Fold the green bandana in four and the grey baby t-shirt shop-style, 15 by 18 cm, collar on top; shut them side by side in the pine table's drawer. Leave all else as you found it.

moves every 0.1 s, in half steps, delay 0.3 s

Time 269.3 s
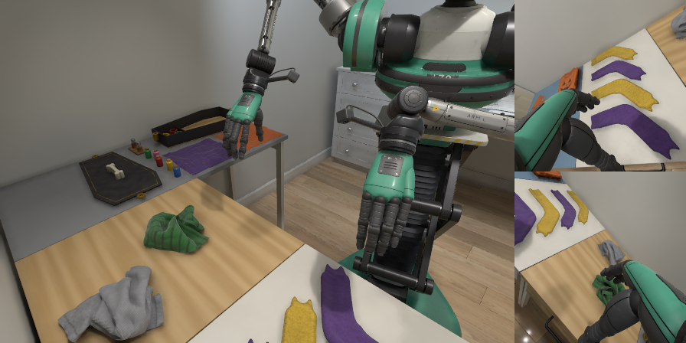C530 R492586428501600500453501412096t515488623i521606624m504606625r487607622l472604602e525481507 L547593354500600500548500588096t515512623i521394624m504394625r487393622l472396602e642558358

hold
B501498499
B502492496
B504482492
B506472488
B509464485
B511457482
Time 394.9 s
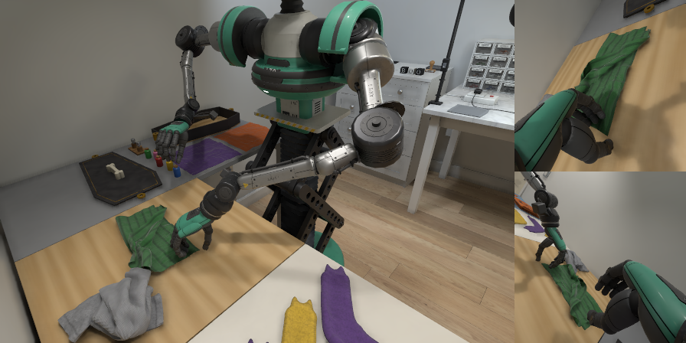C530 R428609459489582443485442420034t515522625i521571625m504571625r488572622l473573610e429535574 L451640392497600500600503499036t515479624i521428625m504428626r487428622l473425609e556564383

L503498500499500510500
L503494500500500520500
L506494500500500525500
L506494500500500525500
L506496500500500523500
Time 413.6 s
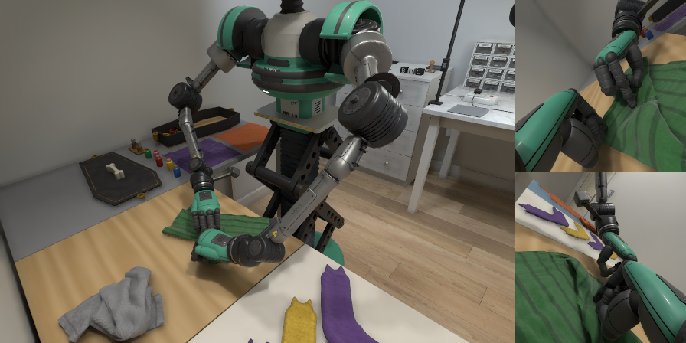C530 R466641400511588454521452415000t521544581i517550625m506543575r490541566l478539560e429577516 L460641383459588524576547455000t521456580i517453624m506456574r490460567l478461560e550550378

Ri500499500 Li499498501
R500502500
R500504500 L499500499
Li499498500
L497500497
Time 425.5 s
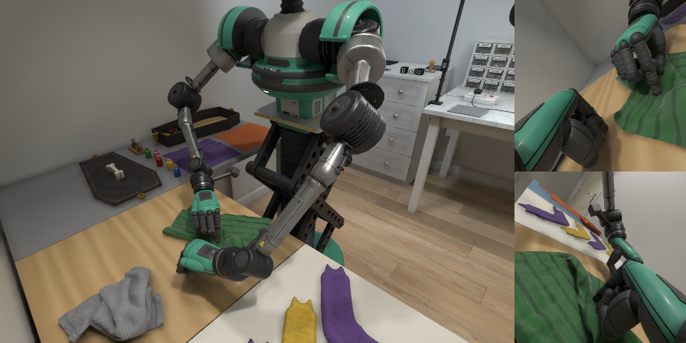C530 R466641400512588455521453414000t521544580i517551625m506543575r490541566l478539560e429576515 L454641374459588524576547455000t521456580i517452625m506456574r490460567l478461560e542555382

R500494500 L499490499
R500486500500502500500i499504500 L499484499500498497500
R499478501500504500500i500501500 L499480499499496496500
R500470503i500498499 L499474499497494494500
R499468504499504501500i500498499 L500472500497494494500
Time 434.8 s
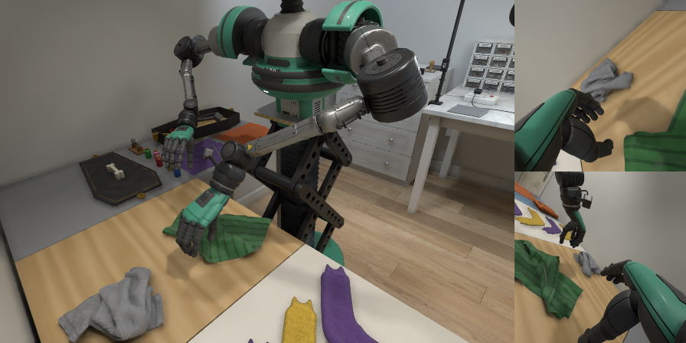C530 R437611450495587450491450414096t515488623i521606624m504606625r487607622l472604602e427544570 L460623378495600496576506564040t515477624i521421625m504423625r488422622l473417610e555536375

L496510504501486499500t501493498i500504499m500504499l500504500
L497510503500488500500t500499500i500502500m500501500
L499512504501488499500
L499510504501486499500
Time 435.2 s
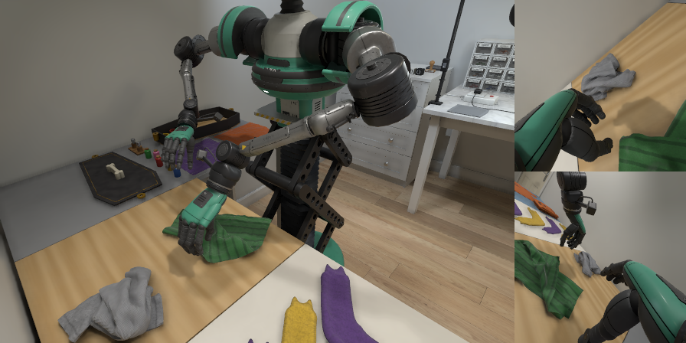C530 R437611450495587450491450414096t515488623i521606624m504606625r487607622l472604602e427544570 L459624379496600496570505571031t515476624i521429625m504430625r488430622l472427610e551538375

L499512501501486499500t500501500
L497512503500488500500
L499516501501490499500
L500516500
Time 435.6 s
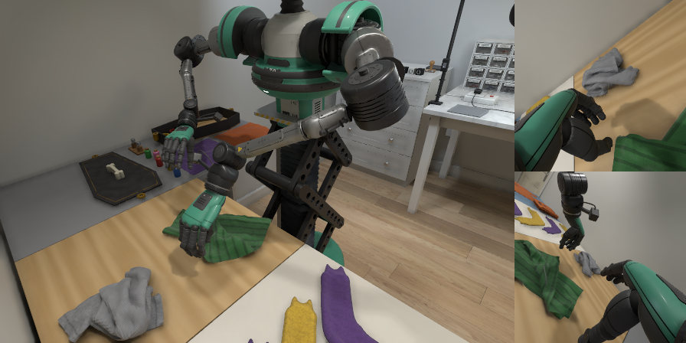C530 R437611450495587450491450414096t515488623i521606624m504606625r487607622l472604602e427544570 L458627380497600497563504577030t515475624i521431625m504430625r488430622l472428609e549541376

L501522499501496499500
L500528500501500499500
L500532500503500497500
L499532499e489510506
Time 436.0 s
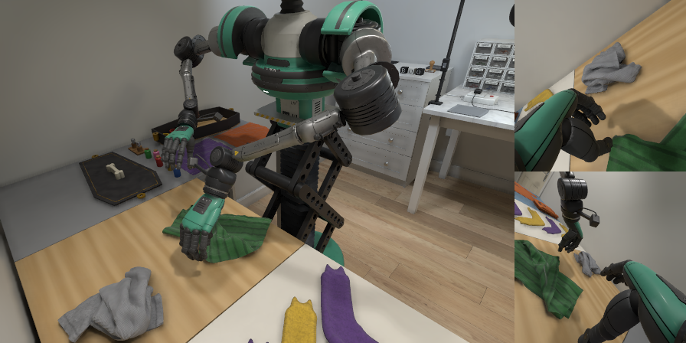C530 R437611450495587450491450414096t515488623i521606624m504606625r487607622l472604602e427544570 L458630380498600498559503581030t515476624i521431625m504430625r488430622l472428609e546543377

L500528500501500499500e490508504
L500522500501500499500e492506503
L500518500
L500512500
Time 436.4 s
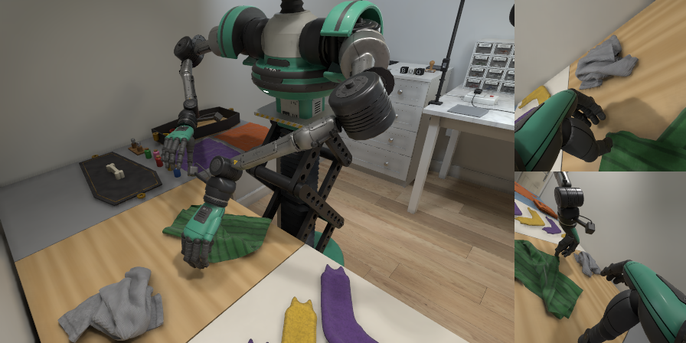C530 R437611450495587450491450414096t515488623i521606624m504606625r487607622l472604602e427544570 L458636380500600499558501581030t515476624i521431625m504430625r488430622l472428609e544546378

L500510500
L500508500
hold
hold
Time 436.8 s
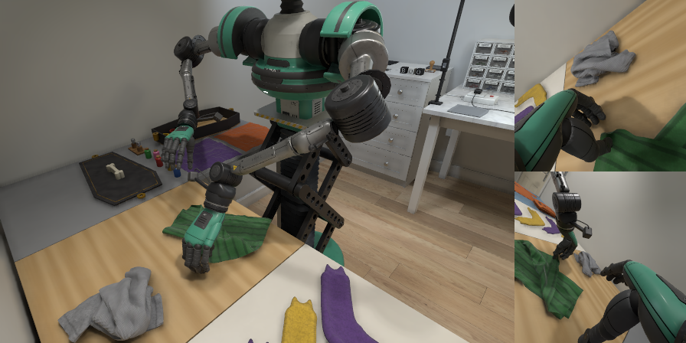C530 R437611450495587450491450414096t515488623i521606624m504606625r487607622l472604602e427544570 L458640380500600500558500581030t515476624i521431625m504430625r488430622l472428609e543547379

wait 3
Lt500498500i500503500m500503500r500503500l500502500
L501500501t500495499i500503499m500502499r500506500l500506500
L504500504t500498500i500502500m500502500r500503500l500502500
L506500506t500497500i500502500m500501500r500505500l500505500
L504500504t501487497i500507499m500504499
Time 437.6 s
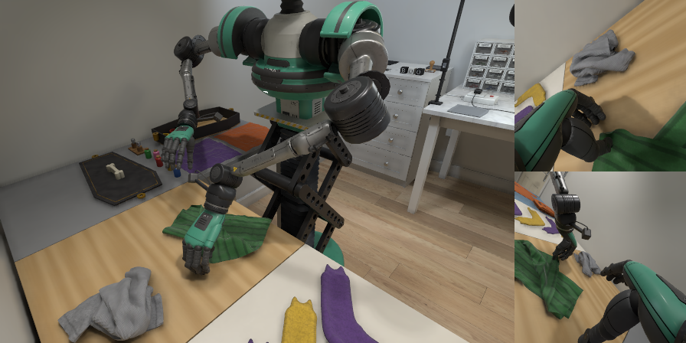C530 R437611450495587450491450414096t515488623i521606624m504606625r487607622l472604602e427544570 L458641380500600500558500581029t515475624i521431625m504431625r488430622l472429609e543548379

L504500504t500497500i500503500m500504500l500503500
Lt500495499i500503500m500502500r500503500l500503500
L501500504t501485495i500509498m500505499r500503500l500503500
Lt500501500i500501500m500501500r500501500l500501500
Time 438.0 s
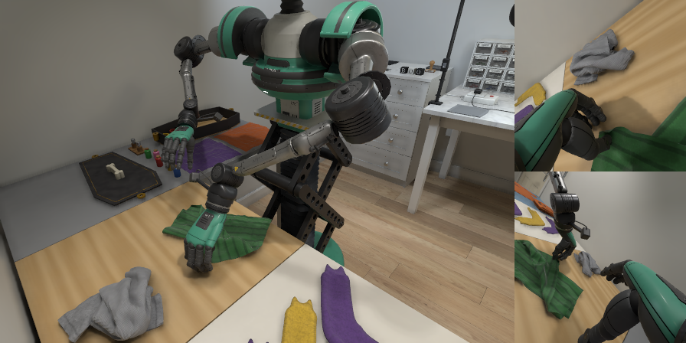C530 R437611450495587450491450414096t515488623i521606624m504606625r487607622l472604602e427544570 L459641381500600500558500581019t515469624i521436625m504434625r488436622l472435609e543548379

Lt501494498i500504499m500503499r500503500l500503500
L500498500t499511504i500495502m500499501r500498500l500497500
hold
Li500496501
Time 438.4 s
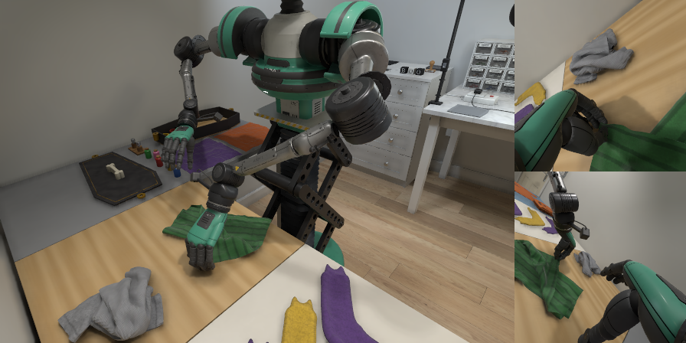C530 R437611450495587450491450414096t515488623i521606624m504606625r487607622l472604602e427544570 L459641382500600500558500581002t516458621i521443624m504439624r488440622l472438609e543548379

hold
hold
hold
hold
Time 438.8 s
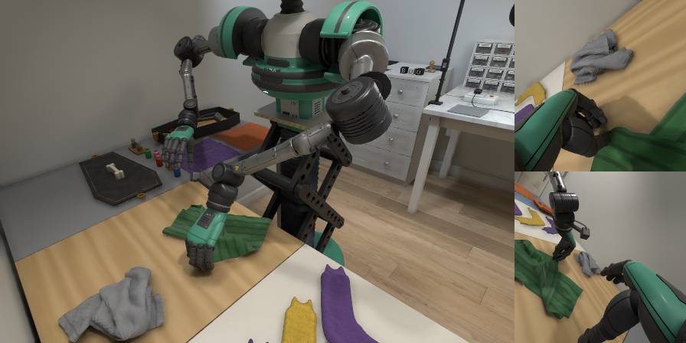C530 R437611450495587450491450414096t515488623i521606624m504606625r487607622l472604602e427544570 L459641382500600500558500581015t515468624i521438626m504438625r488438622l472435609e543548379

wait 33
L501500501t500497499i500501500r500505500l501506500
L503498503t501492498i500504499m500502499r500506500
L504498504t500496500i500505500m500505500r500503499l500504500
L503498506t500498500i500502500m500501500r500502499l500502500
L503500506t500502501m500501500r500503500l500502500
L504500504t500497500i500505500m500505500r500504500l500505500
L503500503i500505500m500504500r500505500l500505500
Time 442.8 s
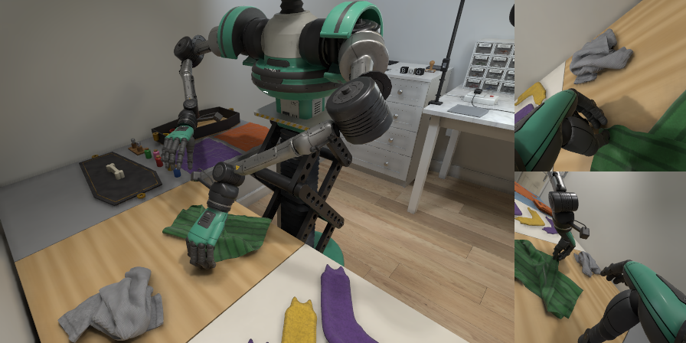C530 R437611450495587450491450414096t515488623i521606624m504606625r487607622l472604602e427544570 L460641382500600500558500581008t515463623i521441625m504440625r488443622l473440609e544548379

Lt500496500i500505500m500505500r500505500l500505500
Lt500496500i500506500m500505500r500505500l500505500
Lt500496500r500505500l500505500
Lt500495500i500507498m500505500
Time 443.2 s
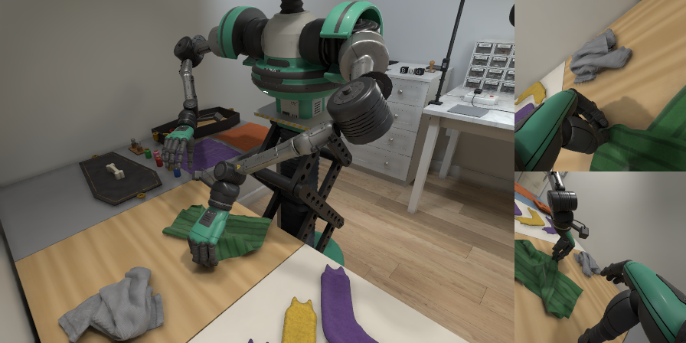C530 R437611450495587450491450414096t515488623i521606624m504606625r487607622l472604602e427544570 L460641383500600500558500581002t515462624i521445626m504444625r488447621l472445609e544548379

Lt500493499m500506500
Lt500493498m500502499
Lt501485495i499509497m500503497
Lt502478492i498512496m501505497
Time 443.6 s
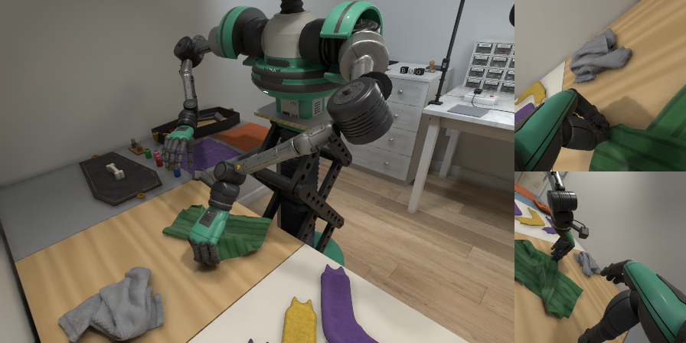C530 R437611450495587450491450414096t515488623i521606624m504606625r487607622l472604602e427544570 L460641383500600500558500581000t515462625i521448626m504448626r487452622l472451609e544548379

Lt502478491i498513495m501506497
hold
L501498501
L501494501500502500500
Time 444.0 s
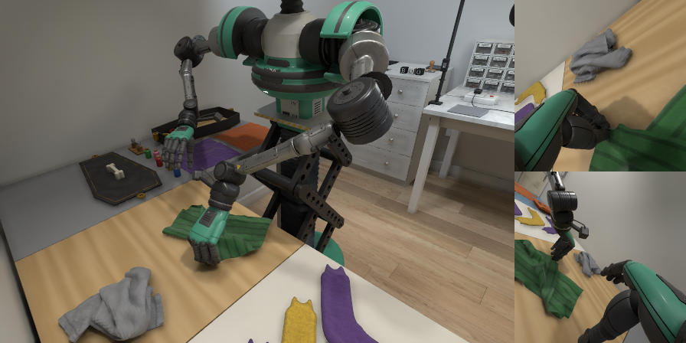C530 R437611450495587450491450414096t515488623i521606624m504606625r487607622l472604602e427544570 L460641383500600500558500581000t515462626i521449626m504449625r487453622l472451609e544548379

L500490500
L499488499501504501500t503477492
L500486500500504500500
L500482500500506500500
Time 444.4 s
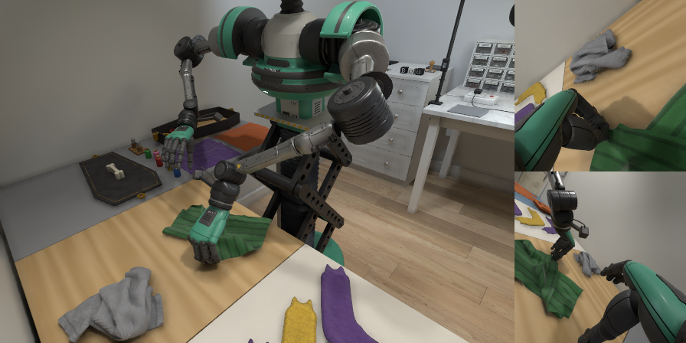C530 R437611450495587450491450414096t515488623i521606624m504606625r487607622l472604602e427544570 L460640383500600500559500581000t514462625i520449626m505450625r487453622l472451609e544548379

L499480501500506500500
L497478500500506500500
L499480499500506500500e504482496
L499482499
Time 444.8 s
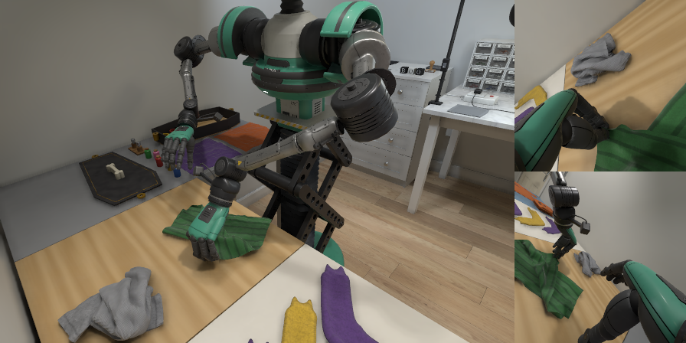C530 R437611450495587450491450414096t515488623i521606624m504606625r487607622l472604602e427544570 L460637383500600500562500579000t514462626i520449626m505450625r487453622l472451609e546547378

L500486500500504500500
L499490501
L500494500
hold
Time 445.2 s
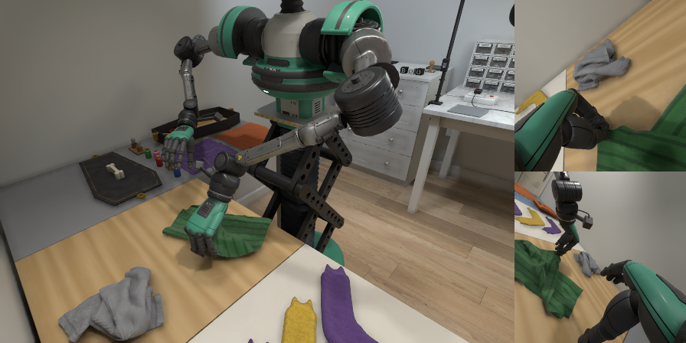C530 R437611450495587450491450414096t515488623i521606624m504606625r487607622l472604602e427544570 L460633383500600500564500577000t514462626i520449626m505450625r487453622l472451609e547543377

hold
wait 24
Rt500511502i500490502m500495500r500495500l500496502 L500490503499504501500
Rt500516502i500484502m500490500r500490500l501492504 L500482506
R500498500t500516501i500485501m500488500r500489500l501490505 L501468507497506503500
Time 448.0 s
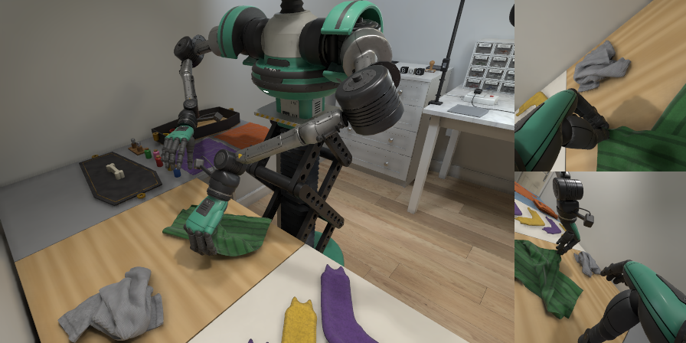C530 R437611450495587450491450414096t515488623i521606624m504606625r487607622l472604602e427544570 L460632383500600500565500576000t514462626i520449626m505450625r487453622l472451609e547543377

R500498500497500500500t500511500i500489500m500488500r500489500l500490504 L500458508496508504500
R499496501t500504500i500497500m500488500r500489500l500495502 L499446510493512507500
Rt500504500i500496500m500495500r500496500l500496501 L497442511493514507500e521472493
R499496501m500495500r500495500l500497500 L497438511493514507500e521468493
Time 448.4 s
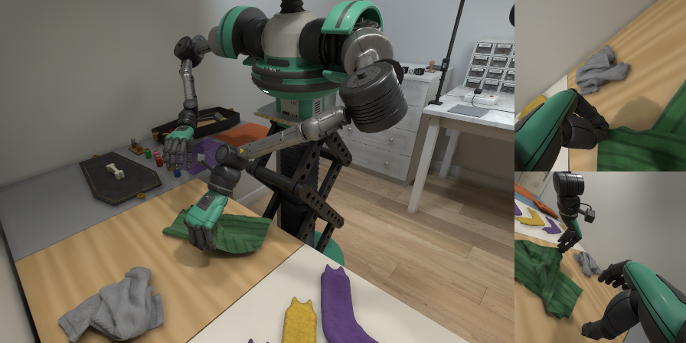C530 R437611450495587450491450414073t515504625i521589626m504595625r487596622l473593608e427544570 L460628384499600498567502574000t514462626i520449626m505450625r487453622l472451609e548542376

R499496501t500508500m500501500r500495500l500496500 L496436510493514507500e520470494
R499494501497500500500t499500500m500498500r500499500l500499500 L494436509494512509500e521472496
Rt500503500i500496500m500495500r500495500l500495500 L493434504493512510500
R499494501496500501500t500503500r500495500 L490432504493512510500
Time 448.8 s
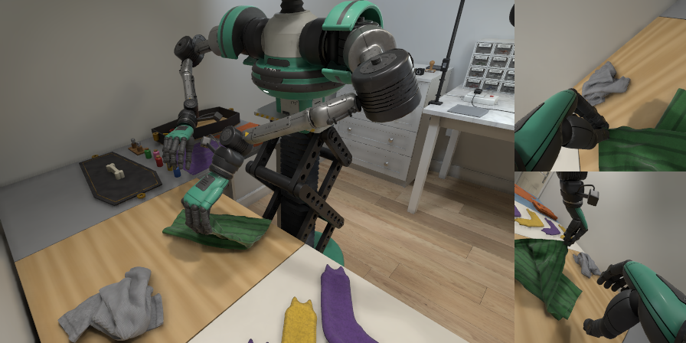C530 R437611450495586449491449414061t515509625i521585626m504586625r487587622l473587609e427544570 L459616386493600494574509567000t514462626i520449626m505450625r487453622l472451609e553536375

R500494500496502501500i500496500m500495500l500496500 L490430504493512510500
R499494501494502500500t500504500i500495500m500495500r500495500l500497500 L487428504493512510500
R499492501494502500500t500505499i500497499m500498499 L486426503493512513500e521470498
R499492501494502500500t501521496i499489498m500494498 L484426501493512513500
